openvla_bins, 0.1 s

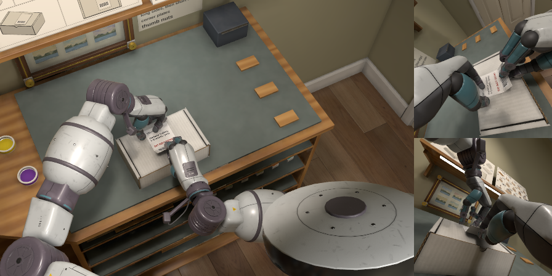R -105 28 1538, -34 -31 89, -9 -93 -36, 0, tips 22 49 152, 26 64 155, 8 56 79. L -168 -20 1573, -11 56 82, -76 48 -43, 12, tips 21 -35 154, 23 -81 155, 8 -54 93. Base. Camera 2261, 3 -52 -85

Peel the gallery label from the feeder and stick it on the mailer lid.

128 128 128 128 128 128 0 128 128 128 128 128 128 128 128 128 129 130 129 128 128 128 26 128 128 128 128 128 128 128 128 128 128 128 128
